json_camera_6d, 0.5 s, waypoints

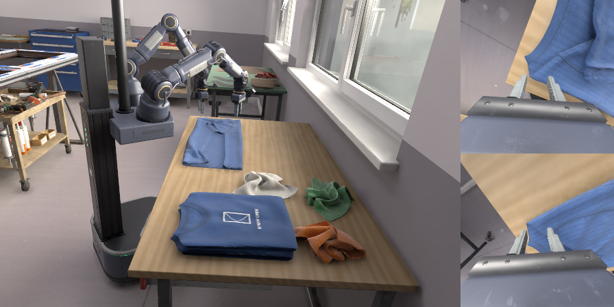R 45 -245 1920, -6 91 41, -38 36 -85, 42. L -176 -261 1922, -7 91 41, 37 41 -84, 43. Base. Camera 1421, 7 -91 -41
{"right": {"position": [0.045, -0.245, 1.920], "rotation": [0.923, 0.208, -0.324, -0.380, 0.356, -0.854], "gripper": 0.042}, "left": {"position": [-0.176, -0.261, 1.922], "rotation": [0.927, -0.095, 0.363, 0.369, 0.405, -0.836], "gripper": 0.043}, "base": [0.000, 0.000, 0.000]}

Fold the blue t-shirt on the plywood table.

{"right": {"position": [0.042, -0.211, 1.945], "rotation": [0.925, 0.178, -0.336, -0.377, 0.320, -0.869], "gripper": 0.042}, "left": {"position": [-0.179, -0.225, 1.942], "rotation": [0.925, -0.066, 0.374, 0.371, 0.367, -0.853], "gripper": 0.042}, "base": [0.000, 0.000, 0.001]}
